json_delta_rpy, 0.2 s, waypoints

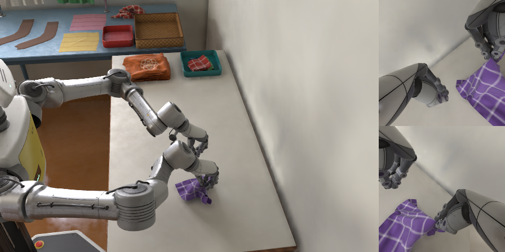R 716 -29 128, 1 0 -100, 99 11 1, 0, tips 17 40 135, 26 52 135, 6 52 136, -11 51 131. L 710 135 122, 0 0 -100, -100 6 1, 0, tips 17 -43 135, 25 -53 135, 7 -54 135, -11 -55 131. Base. Camera 498 -952 1288, 12 73 -68, 99 -14 2

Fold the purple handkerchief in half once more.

{"right": {"position": {"x": 0.1, "y": 0.0, "z": -0.1}, "thumb": {"thumb_x": 3.0, "thumb_y": 27.0, "thumb_z": -11.0}, "index": {"index_x": -5.1, "index_y": -12.5, "index_z": -5.5}, "middle": {"middle_x": 0.2, "middle_y": -7.4, "middle_z": -4.6}, "ring": {"ring_x": 0.0, "ring_y": 0.6, "ring_z": 0.0}}, "left": {"position": {"x": -0.2, "y": -0.6, "z": -1.6}, "thumb": {"thumb_x": 0.5, "thumb_y": -0.2, "thumb_z": -1.0}, "index": {"index_x": 2.0, "index_y": -7.0, "index_z": 1.0}, "middle": {"middle_x": 0.0, "middle_y": -2.3, "middle_z": -0.1}, "ring": {"ring_x": 0.0, "ring_y": -2.5, "ring_z": 0.5}}}
